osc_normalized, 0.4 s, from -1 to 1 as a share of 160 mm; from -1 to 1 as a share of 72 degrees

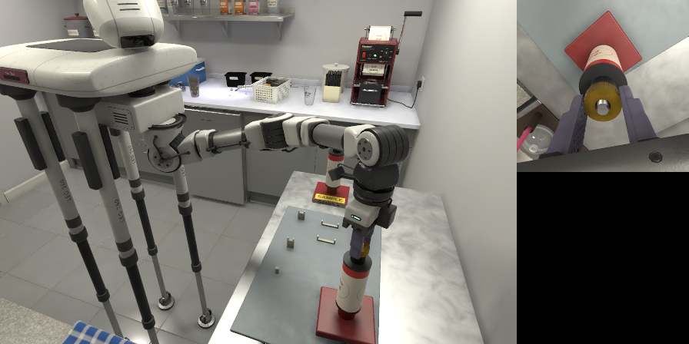R 851 -141 244, 0 -1 -100, 25 97 -1, 34. Base. Camera 872 -641 687, -39 77 -50, 90 44 -1

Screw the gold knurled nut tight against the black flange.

[0.000, 0.000, 0.003, -0.002, -0.002, -0.106, 0.10, 0.000, 0.000, 0.000]
